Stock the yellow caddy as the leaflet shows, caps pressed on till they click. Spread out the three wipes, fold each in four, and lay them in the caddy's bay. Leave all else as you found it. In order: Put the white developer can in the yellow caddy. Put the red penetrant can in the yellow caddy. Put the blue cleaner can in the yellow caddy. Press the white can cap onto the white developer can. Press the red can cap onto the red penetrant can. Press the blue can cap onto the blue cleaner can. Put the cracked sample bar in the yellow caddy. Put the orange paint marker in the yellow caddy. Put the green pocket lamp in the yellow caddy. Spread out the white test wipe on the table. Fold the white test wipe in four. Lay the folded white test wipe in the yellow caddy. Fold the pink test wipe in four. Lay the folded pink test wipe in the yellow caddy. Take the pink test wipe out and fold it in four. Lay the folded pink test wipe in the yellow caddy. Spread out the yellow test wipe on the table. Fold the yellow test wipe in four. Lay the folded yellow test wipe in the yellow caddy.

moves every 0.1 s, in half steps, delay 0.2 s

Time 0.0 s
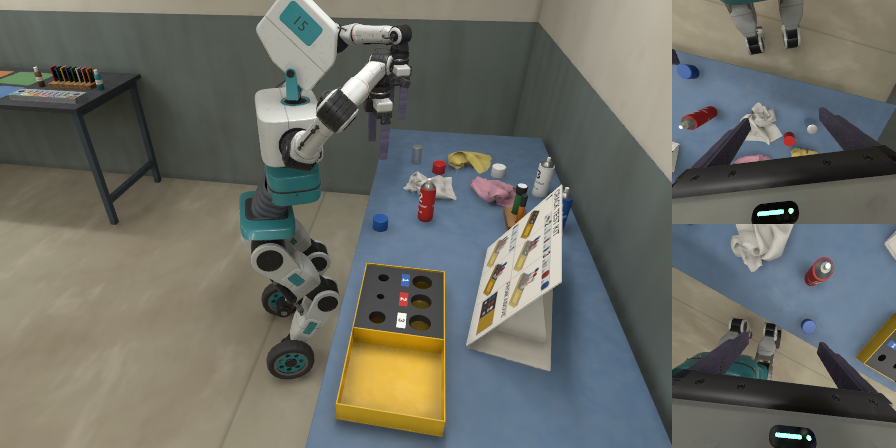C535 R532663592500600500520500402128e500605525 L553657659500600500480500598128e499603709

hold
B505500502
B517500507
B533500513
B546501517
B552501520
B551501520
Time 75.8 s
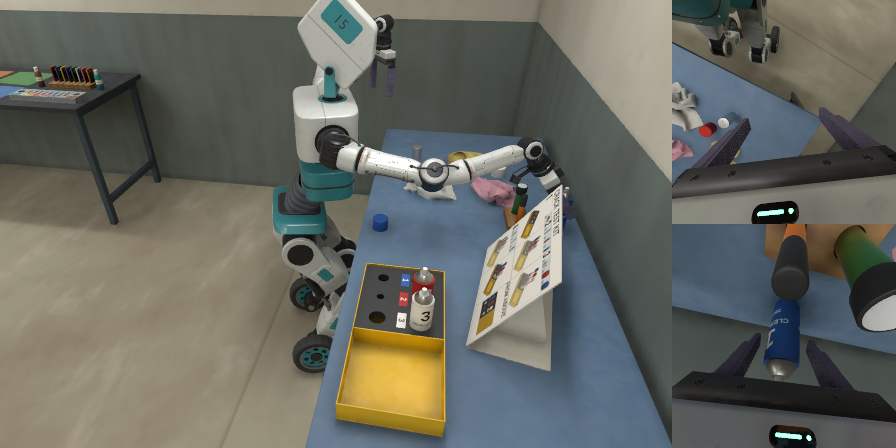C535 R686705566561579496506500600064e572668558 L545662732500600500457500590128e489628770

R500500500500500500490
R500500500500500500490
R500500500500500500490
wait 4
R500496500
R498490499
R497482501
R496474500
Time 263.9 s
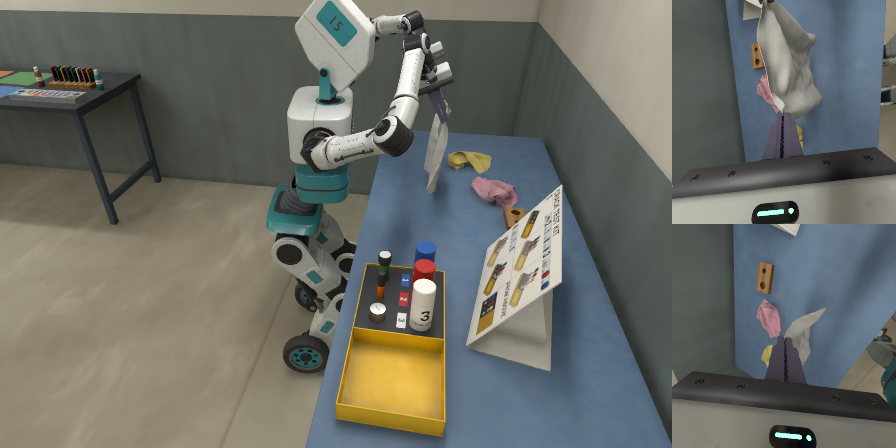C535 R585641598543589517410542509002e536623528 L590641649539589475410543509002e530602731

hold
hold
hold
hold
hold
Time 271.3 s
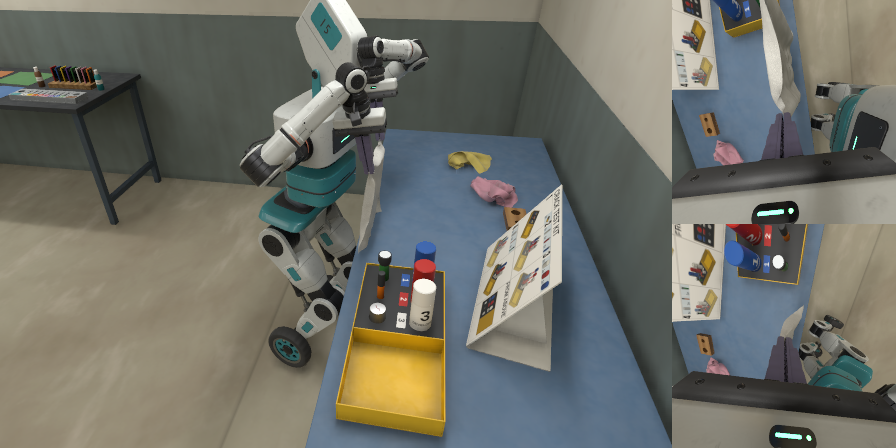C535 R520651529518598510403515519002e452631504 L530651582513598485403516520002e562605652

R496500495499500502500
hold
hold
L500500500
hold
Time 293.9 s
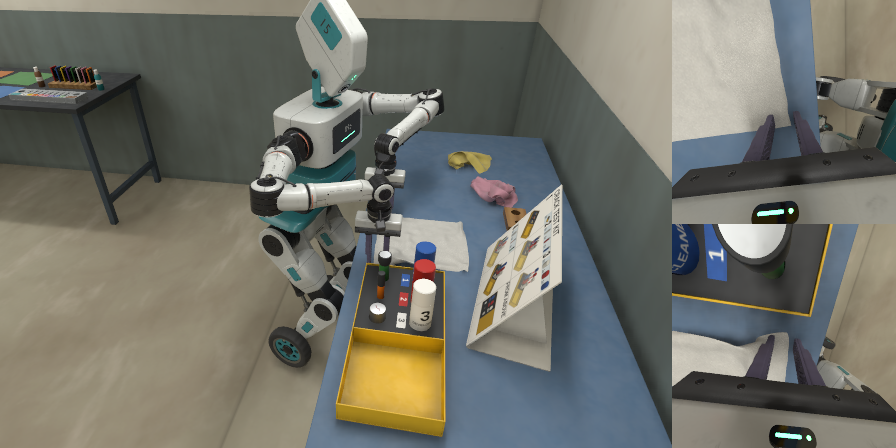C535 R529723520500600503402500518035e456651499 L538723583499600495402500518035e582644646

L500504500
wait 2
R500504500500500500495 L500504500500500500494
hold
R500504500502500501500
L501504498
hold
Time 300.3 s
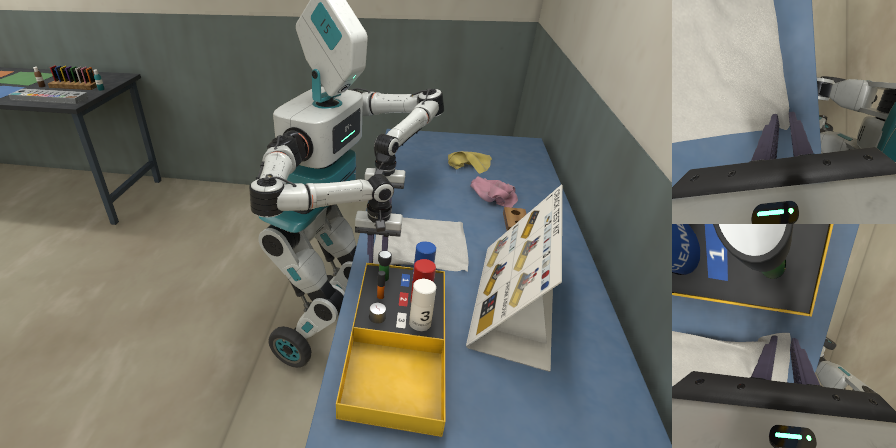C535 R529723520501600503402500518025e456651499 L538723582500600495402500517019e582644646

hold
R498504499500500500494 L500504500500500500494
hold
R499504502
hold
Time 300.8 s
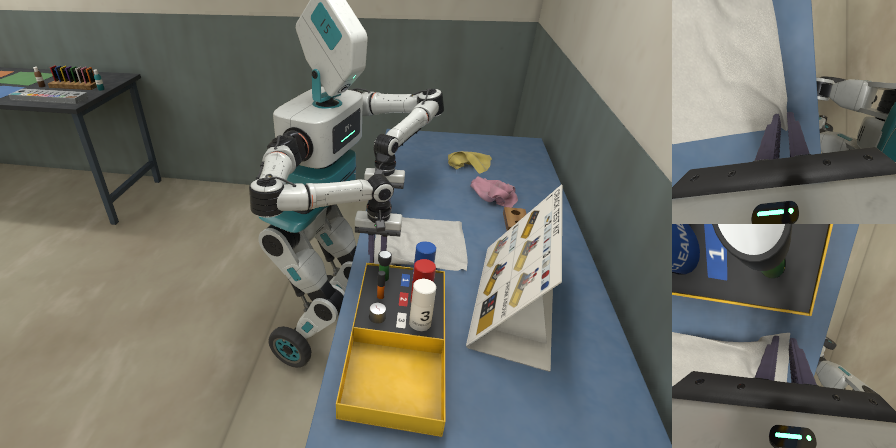C535 R529723520501600503402501518019e456651499 L538723582500600495402501518013e582644646

hold
hold
R500504500502500501496 L500504500502500501496
hold
hold
hold
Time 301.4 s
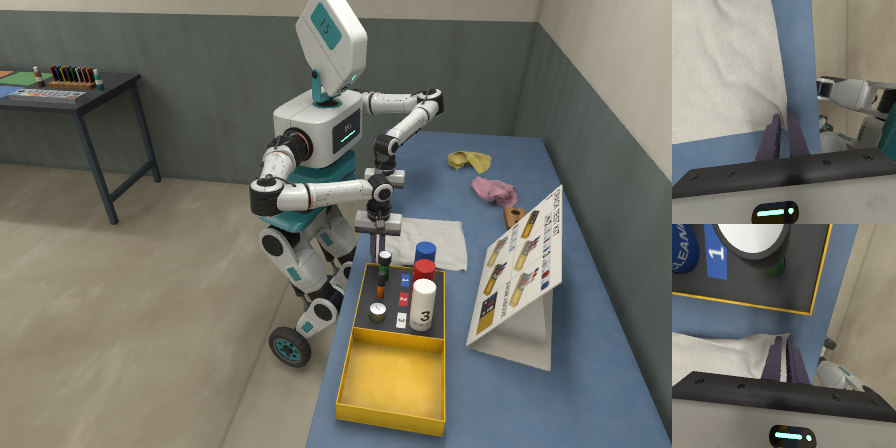C535 R529723520501600503402500518009e456651499 L538723582500600495402501518013e582644645

R500504500500500500495 L501504498499500502495
hold
L500504500500500500500
hold
hold
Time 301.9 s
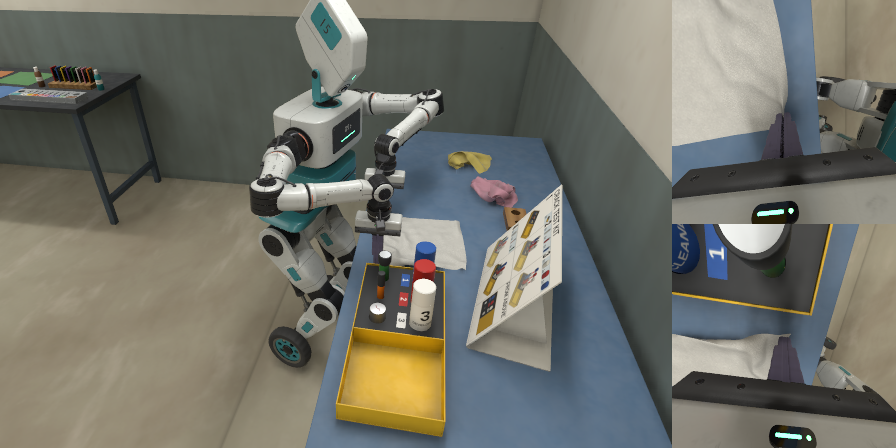C535 R529723520501600503402501518000e456651499 L538723582499600495402500518002e582644646

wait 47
R498500499
R498496499
R500490500
R502486501500500500509
R502486501
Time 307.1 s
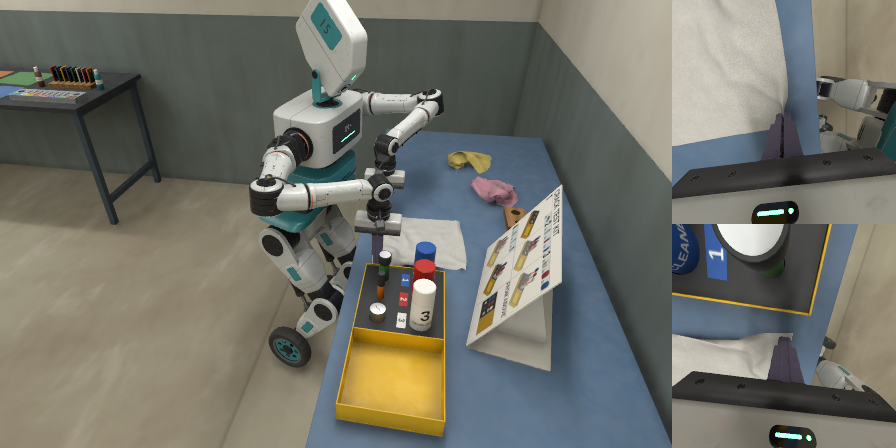C535 R529722520501600503402500518000e456651499 L538723582499600495402500518002e582644646

R502490501499500502524
R501494503
R502496504497500501516
R504498505
R505500503498500499506
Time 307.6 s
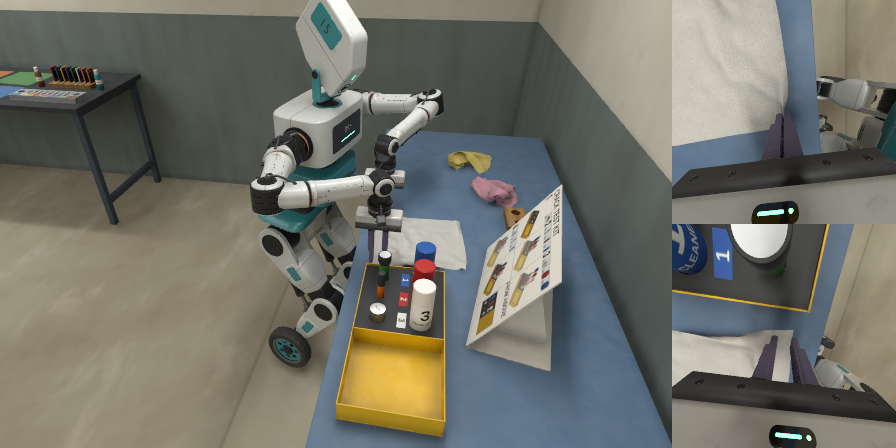C535 R529720521500600502402500518040e457650499 L538723582499600495402500518002e582644646

R503500502
hold
R500500500499500502500
R500500500
hold
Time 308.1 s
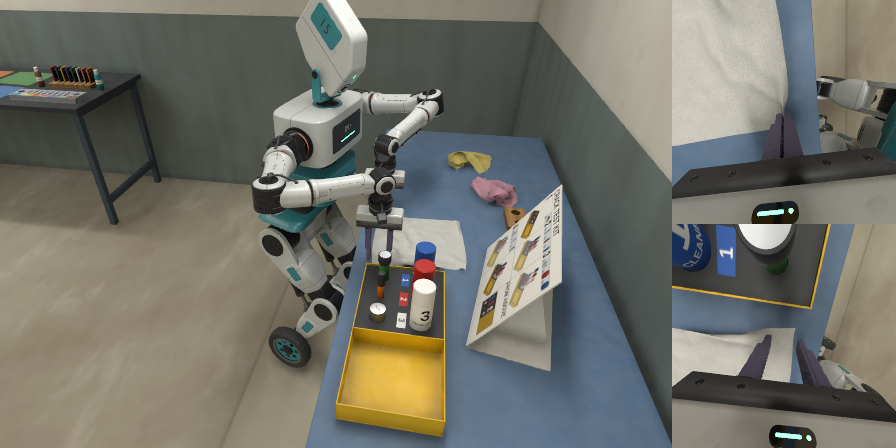C535 R530720522500600501402500518046e458649499 L538723582499600495402500518002e582644646

hold
R500502500
R498506499
R498508499
R499510497
R499512497
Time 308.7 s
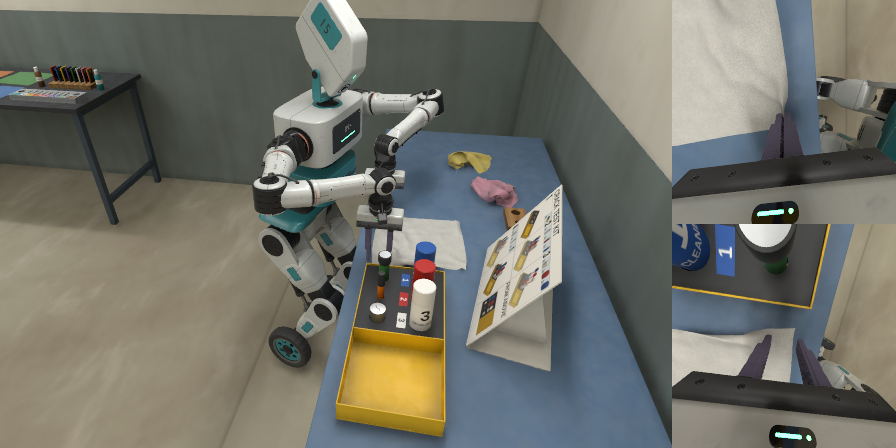C535 R530720521500600501402500518046e458650499 L538723582499600495402500518002e582644646

R497512498
R497512498
R497510498
R499508497
R498506499
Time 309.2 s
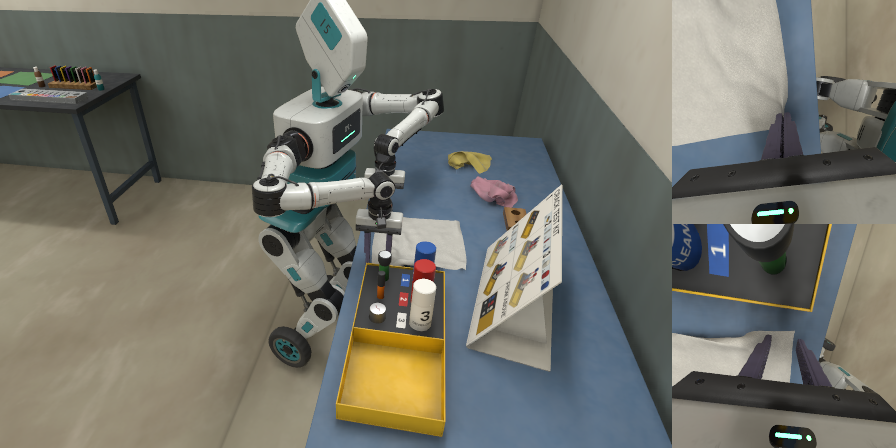C535 R529723521500600501402500518046e457651499 L538723582499600495402500518002e582644646

R498506499
hold
hold
R498506499502500501494
hold
hold
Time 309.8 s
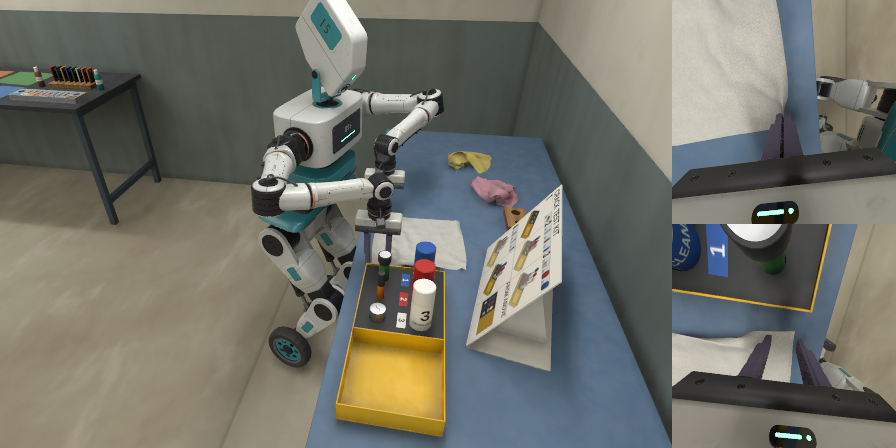C535 R529723521501600501402501518046e457651499 L538723582499600495402500518002e582644646

hold
R499506502499500502494
hold
hold
hold
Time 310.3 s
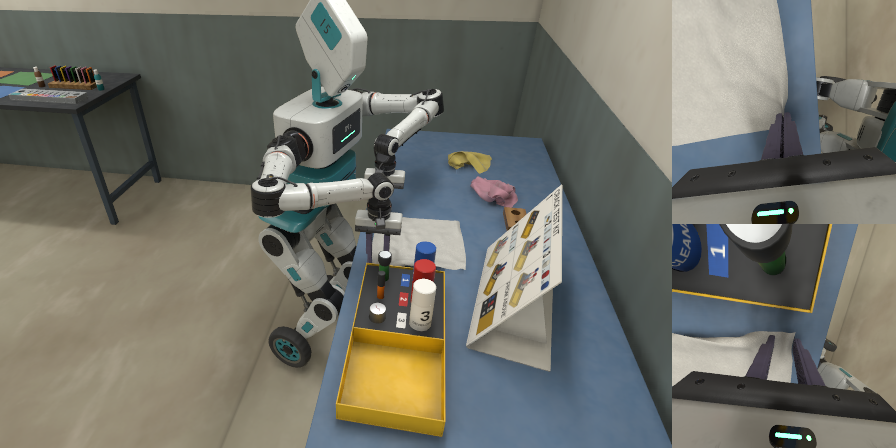C535 R529723521501600500402501518034e457651499 L538723582499600495402500518002e582644646

R499506502502500501494
hold
R498506503
hold
R498506503501500503496
hold
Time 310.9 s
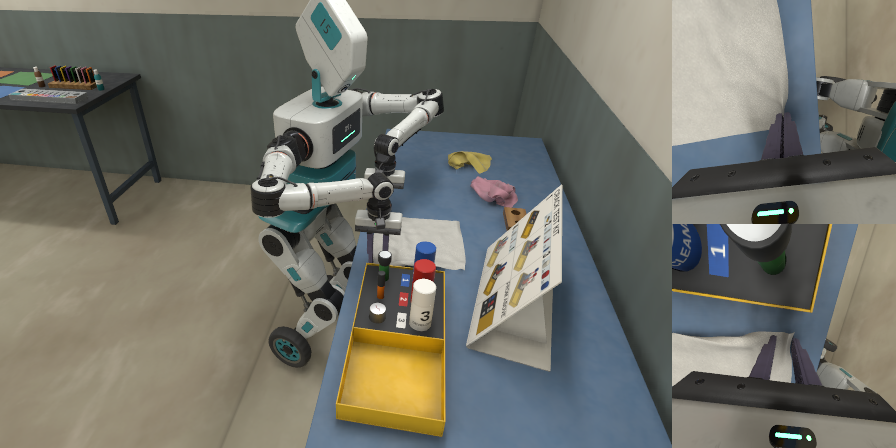C535 R529723521501600500402501518029e457651499 L538723582499600495402500518002e582644646

hold
hold
R499506502502500501493
hold
hold
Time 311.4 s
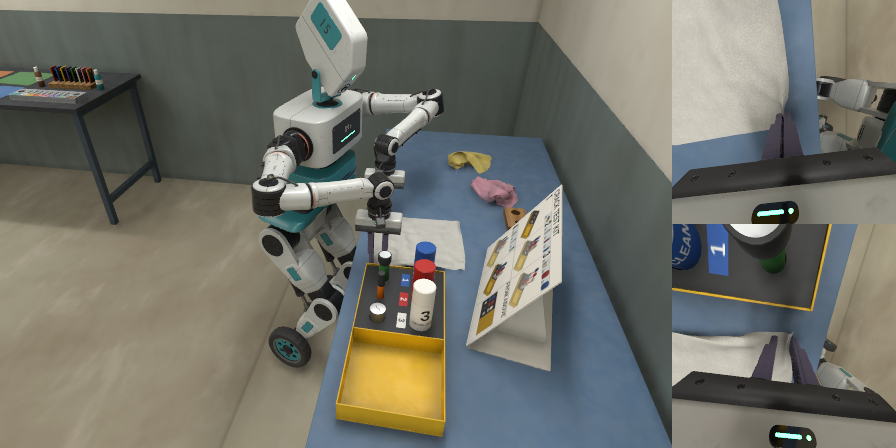C535 R529723521501600500402501518018e457651499 L538723582499600495402500518002e582644646

hold
R498506503501500503496
hold
hold
hold
R499506502502500501495
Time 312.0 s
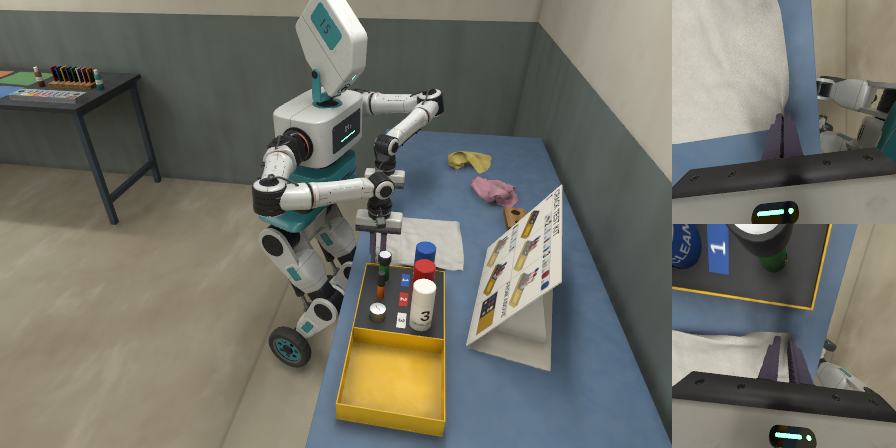C535 R529723521500600500402500518014e457651499 L538723582499600495402500518002e582644646

hold
hold
hold
R499506502502500501495
R499506502502500501495
hold
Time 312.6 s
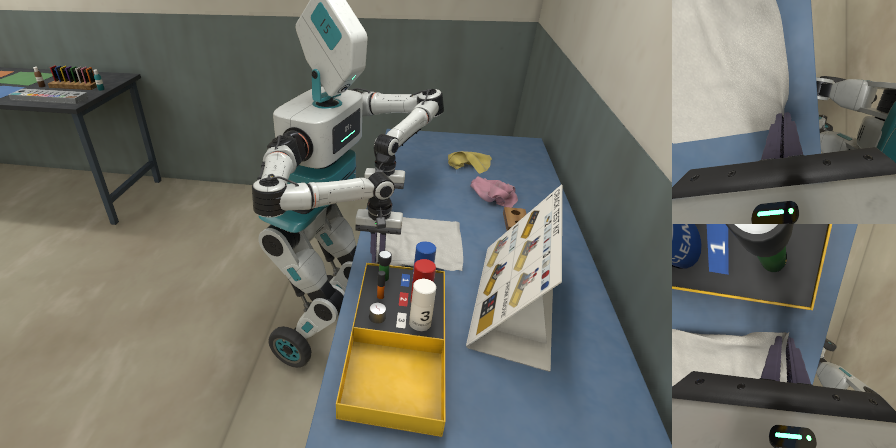C535 R529723522500600500402500518002e457651499 L538723582499600495402500518002e582644646

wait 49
R502502501 L503500499
R504496500502498501500 L507496500
R513488498503498499500 L513486498500498500500
R517480498503498499500 L515478497
R518474497503498499500 L518476497500498500500
R518474497503498499500 L520476498500496500500
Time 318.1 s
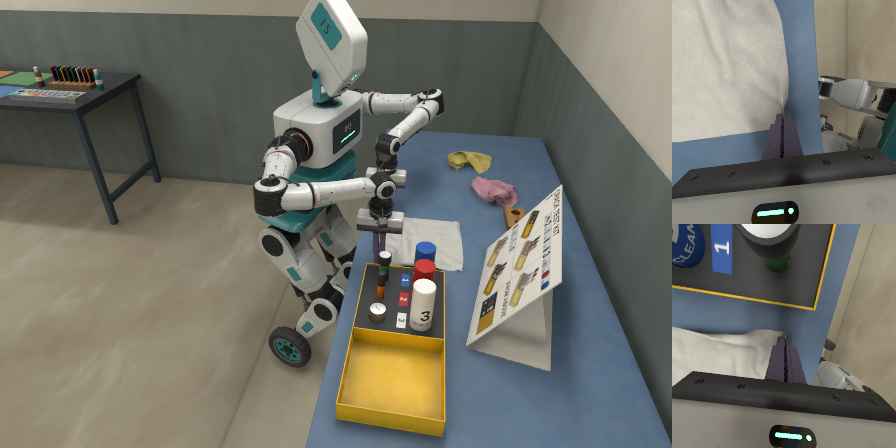C535 R531722521500600502401500517002e459650499 L540721582499600495401500517002e582643647

R520474498503498499500 L520474498
R523472497503498499500e517482503 L523472497500498500500
R529466498503498499500 L529466498499498497500
R536460498502498497500 L535462500
R539456500501500494500 L541458501498500496500
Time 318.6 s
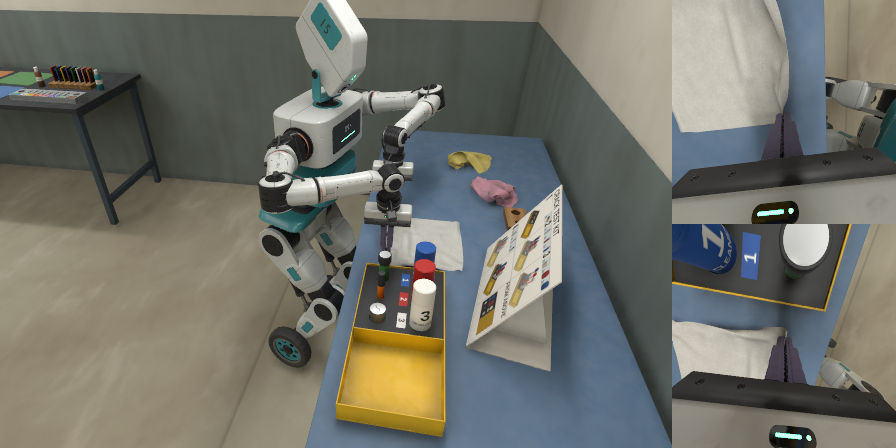C535 R537714520501600505401500515002e464646499 L546714581500600495401500515002e583640650

R542454499 L547454499498502496500
R544454500500502496500 L547452499499502495500
R546454501501500494500 L547454499499500495500
R544454500501500494500 L546454501497500494500
R547452499500502493500 L548452500497502494500
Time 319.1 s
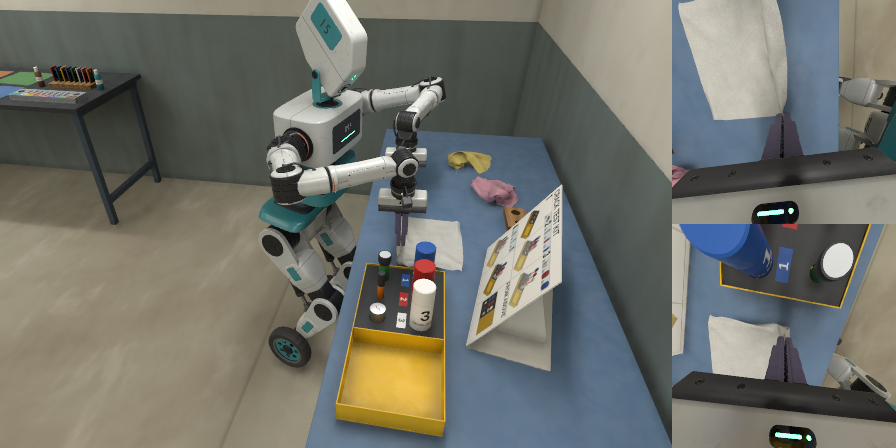C535 R548701521505600506401504515002e472642501 L557701581503600493401504515002e584635656

R548452500500502493500 L548452500499502495500
R546452501 L548452500499500495500e495476516
R544452500501500494500 L548452500497500494500e495476516
R547452499500500493500 L548450500497502494500e496480511
R547452499500502493500 L549450499499502495500e495482509
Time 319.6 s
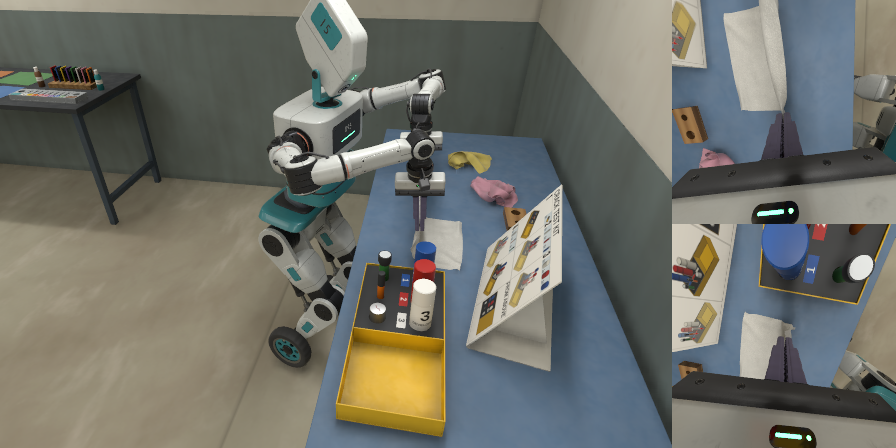C535 R561688521510599507402509516002e482637505 L571688581508599491402510516002e583629661

R546450501500502493500 L549452499499502495500
R544452500500500493500 L547454499497500494500
R544454500501500494500 L544454500497500494500
R544454500500502493500 L545452503497500494500
R541452501498502492500 L543452502498502492500
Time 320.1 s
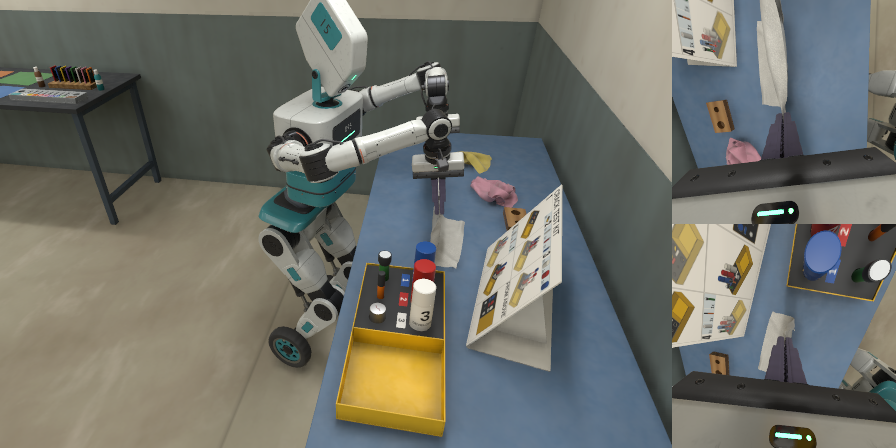C535 R573675521516598507403515517002e492631512 L584675581513598488403515517002e582624663

R537452503498500492500 L540452503499502490500
R536452505499500490500 L536452502499500490500
R535452504497500489500 L535452504497500489500
R533452503497500489500 L532452505497500489500
R532454505497500489500 L532454505497500489500
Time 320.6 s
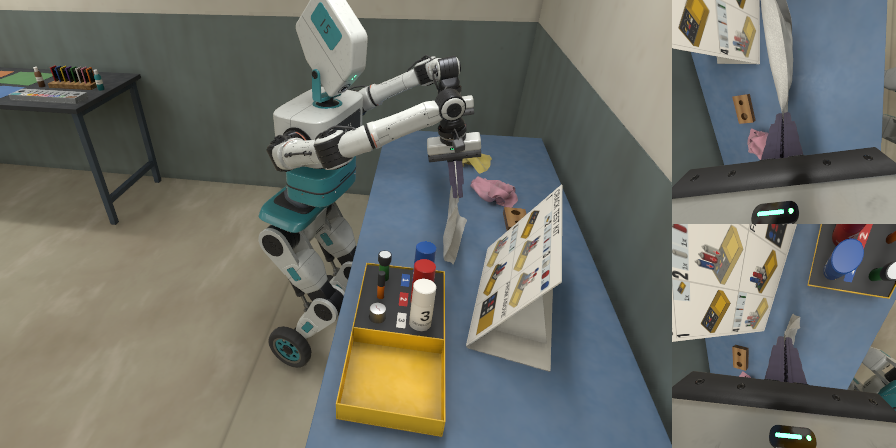C535 R584661522524597507404522517002e500625519 L595661582520597486404523517002e579620663

R532456505497500489500 L531456502499500490500
R530458504497500489500 L530458504499500490500
R526464503499500490500 L526464503499500490500
R520474502 L519476504
R512484500499502497500 L511486502500498496500
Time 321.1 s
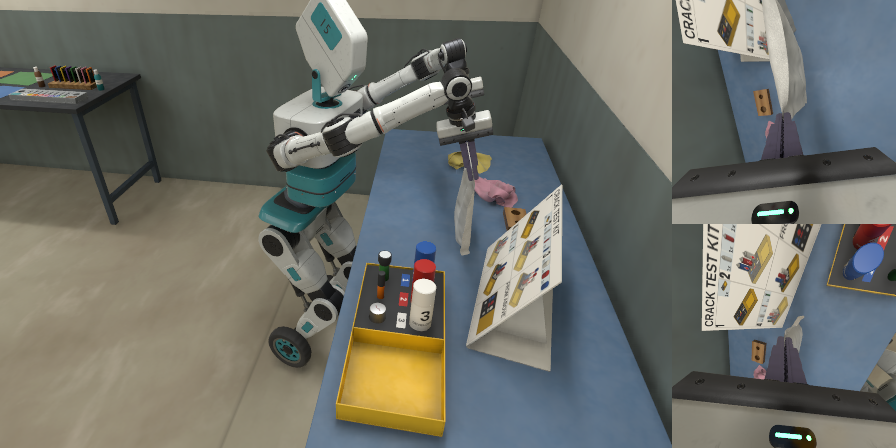C535 R592649523533594505407532516002e505621526 L603649583529594484407532517002e576615663

R504494500499502497500 L504494500
L500498500498500499500
R501500498
hold
hold
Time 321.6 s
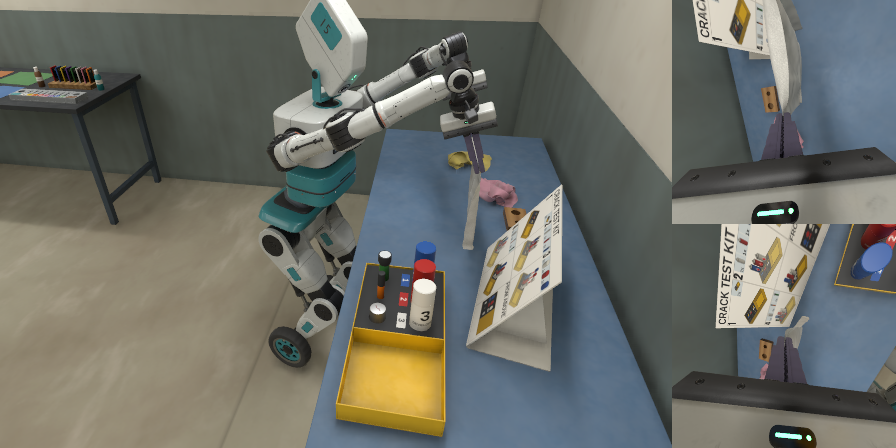C535 R594646523535593504408534517002e506620528 L605646584532593484408535517002e576614663

hold
hold
hold
hold
hold
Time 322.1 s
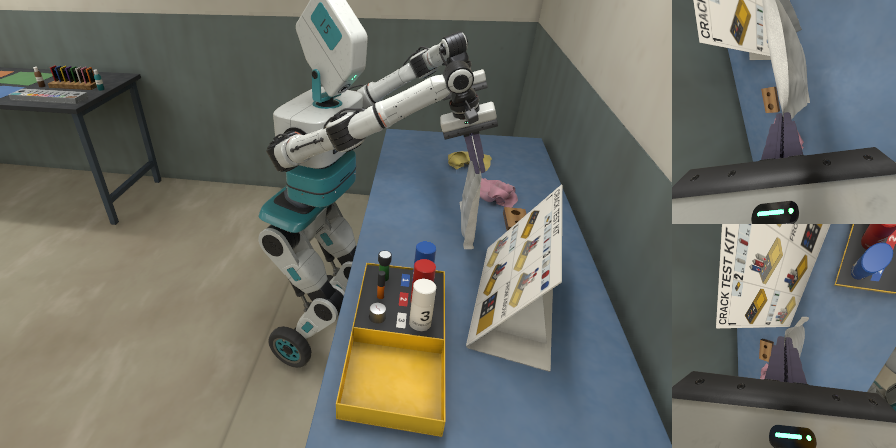C535 R595646523535593504408534517002e506620528 L605646584532593484408534517002e576614663

hold
R500506500 L500506500
R500516500499500502500 L500516500502500501500
R500528500501500503500 L501528498501500503500
R500536500501500503500 L500536500500500504500
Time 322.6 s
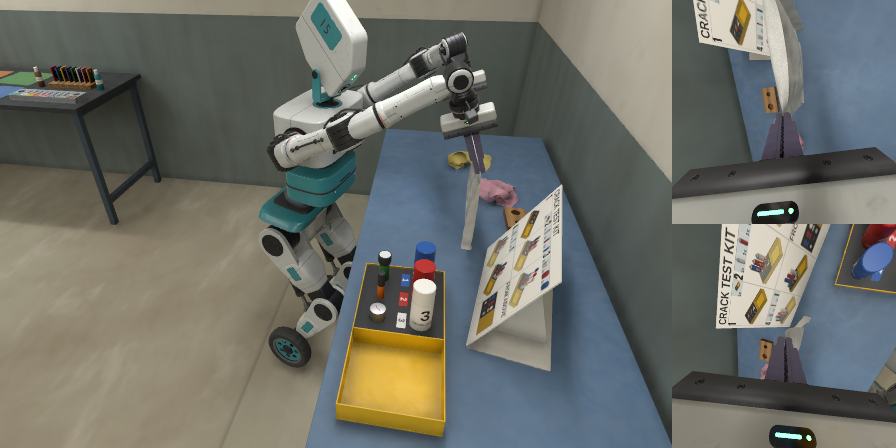C535 R595647523535594504408534517002e505621527 L605647584532593484408534516002e576615663

R497540501500498504500e492510486 L497540501500500504500
R493542500501500505500 L493542500501500503500
R487540502502500504500 L489540503502500504500
R482540503502500504500 L482538503501500505500
R476536505501500505500 L477536503500500507500
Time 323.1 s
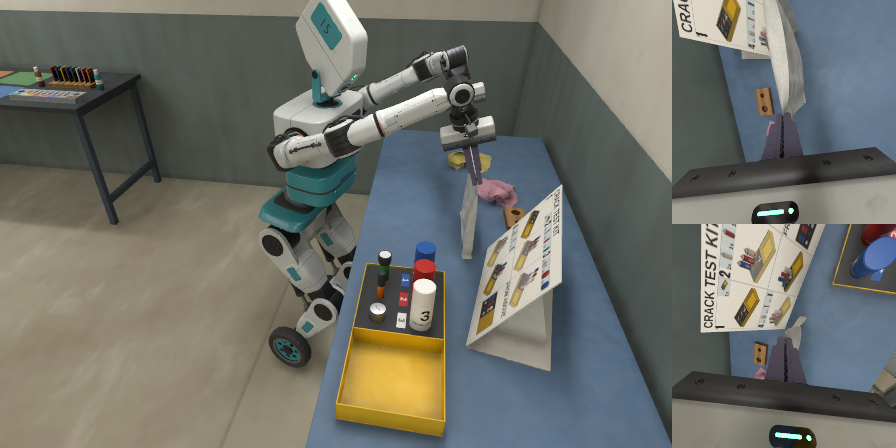C535 R594658523531595505406530517002e503624522 L604658584529594484406531517002e580620665

R474536505501500505500 L474536505500500507500
R474538505501500505500 L474538505501500505500
R472538504501500505500 L472538504501500505500
R469538505500500507500 L469538505501500505500
R465538508500500507500 L465538508501500505500
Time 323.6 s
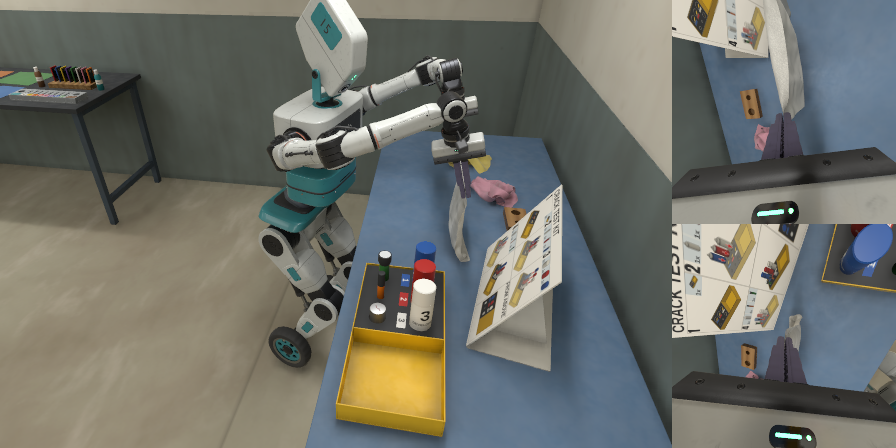C535 R587668525527596506405526517002e497629515 L598668585524596485405526517002e583624668

R461538507500500507500 L463540508501500505500
R459540506501500505500 L459540506502500508500
R459540506501500505500 L459540506502500508500e504508505
R458540508502500508500 L458540508503500506500
R458540508502498508500 L458538508501500505500
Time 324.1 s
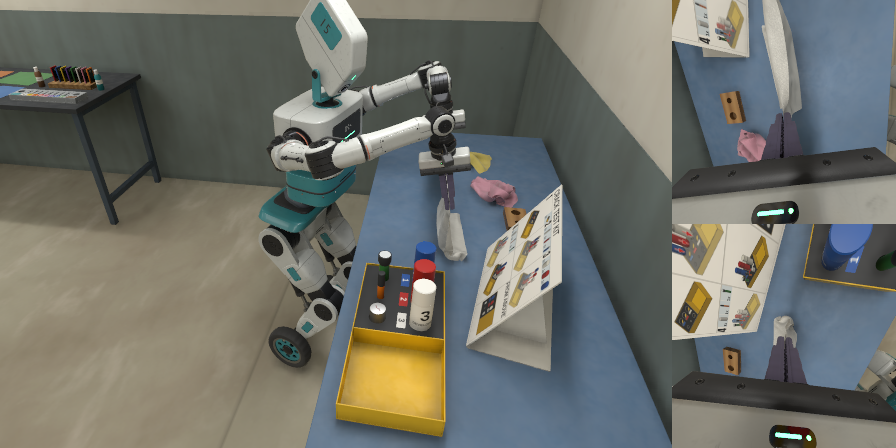C535 R578678526523597505404521518002e491632511 L589678587519597487404521517002e585627669

R458540508500498507500 L459538506501500505500
R459538506500500507500 L460540509503500506500
R461538507500500507500 L458538508502500508500
R460538509500500507500e474506489 L459538506502500508500
R458538508500500507500 L461540507503500506500
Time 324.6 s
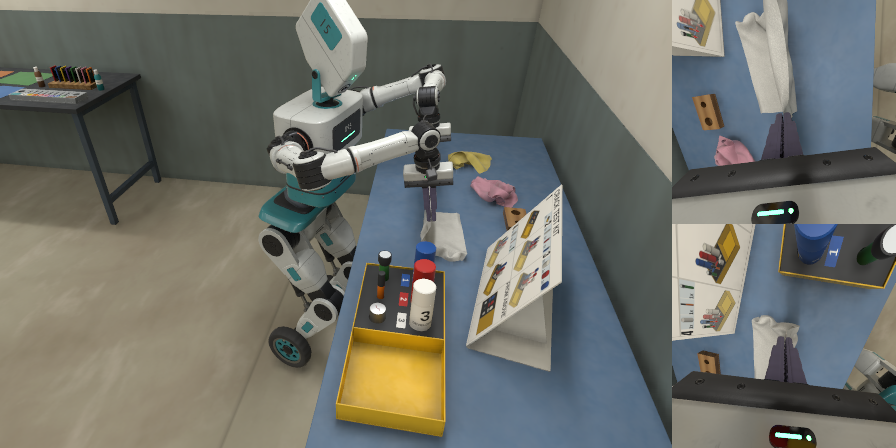C535 R565690528516599506403515517002e483638505 L576690589513599489403515518002e586631669

R459538506500500507500 L458540508501500505500
R459542506500500507500 L458540508501500505500
R458540508500500507500 L461538507503500506500
R458538508500500507500 L459540506502500508500
R458538508500500507500 L458540508500500507500
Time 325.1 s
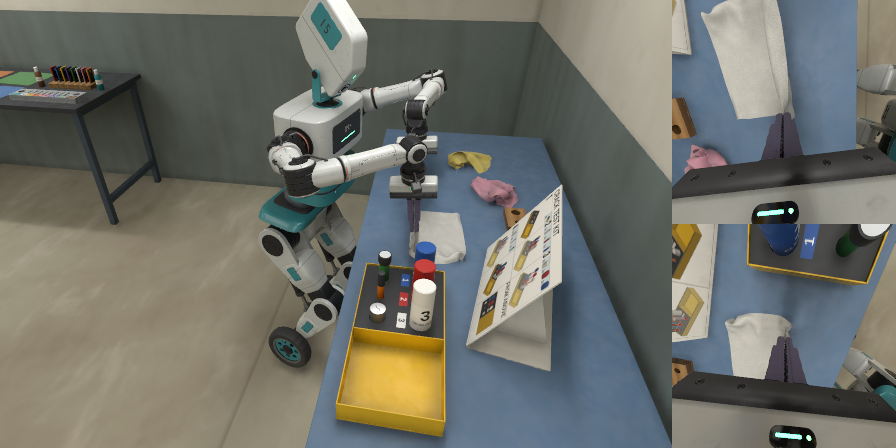C535 R554701530510599506402509517002e476641502 L565701591507599491402509518002e587635667

R458540508501500505500 L458538508501500505500
R458540508501500505500 L458538508503500506500
R459538506500500507500 L459538506503500506500
R462534506500500507500 L461536507501500505500
R464530507 L464530507
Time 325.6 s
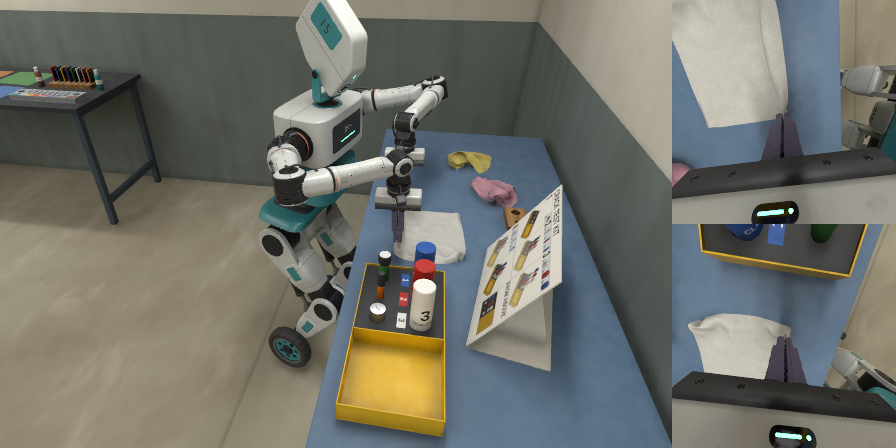C535 R543712532504600506402503517002e469645500 L553712593501600493402503517002e588640664

R466522506499500502500 L466522506501500503500
R469516505499500502500 L469518505
R471516506 L471516506502500501500
R471516506 L471514506
R474514505499500502500 L474512505
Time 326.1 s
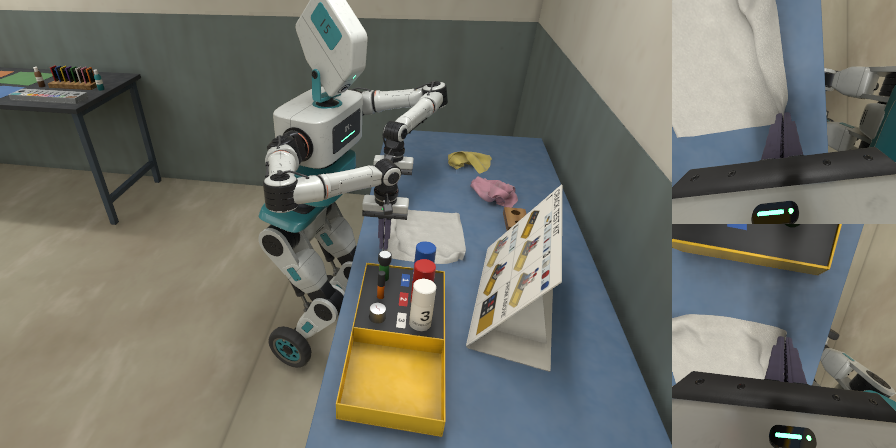C535 R533718534501600506402500518002e463648499 L544719595499600494402500517002e588643660

R476510505 L476512505e493498484
R484508504 L485510503e492494486
R490506501 L490504501502500501500e497496494
R496502500 Le499502497
Re497490501 L500500500500500500500
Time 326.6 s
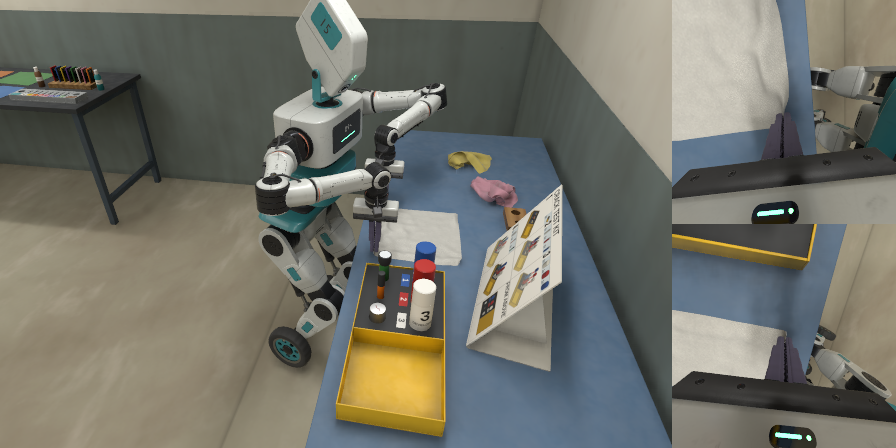C535 R527722535501600505402500518002e459650499 L538722596499600495402500518002e586643656

hold
hold
hold
R500500500500500500540 L500500500500500500540
hold
hold
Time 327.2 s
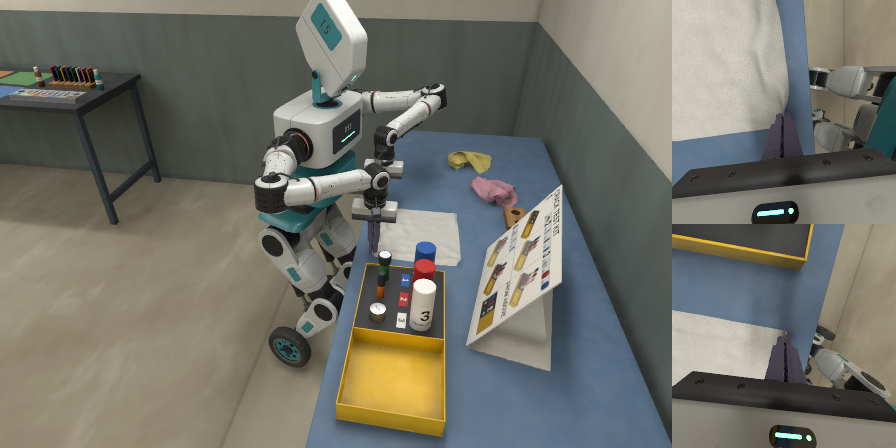C535 R527722535501600505402500518002e459649499 L538722596499600495402500518002e586643656

hold
hold
hold
hold
hold
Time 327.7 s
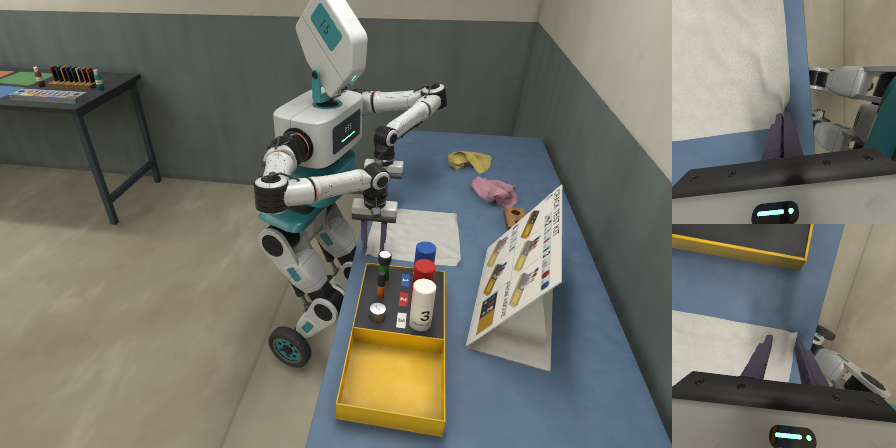C535 R527722535501600505402500517042e459649499 L538722596499600495402500518003e586643656

hold
hold
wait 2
R500494500 L500494500
R500486500 L500486500
R500476500 L500474500
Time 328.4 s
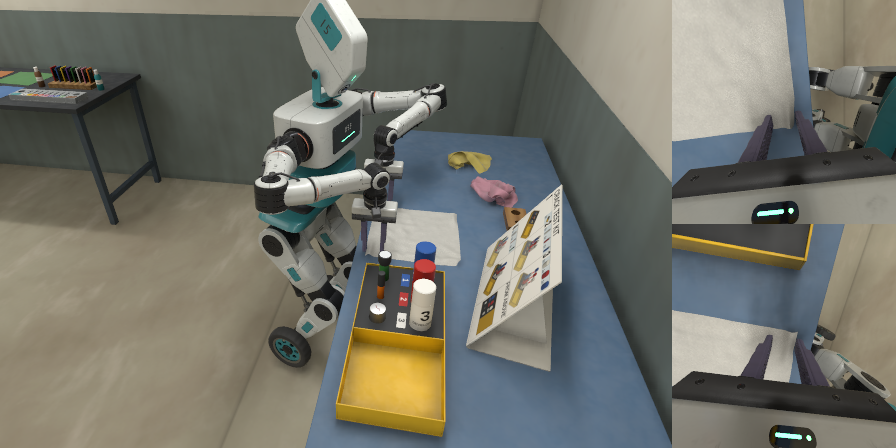C535 R527722535501600505402500518042e459649499 L538722596499600495402500518042e586643656

R503468499 L503468499
R510466499 L511466497
R521470496 L521470496
R540478491 L538480494
R554490487 L552490491
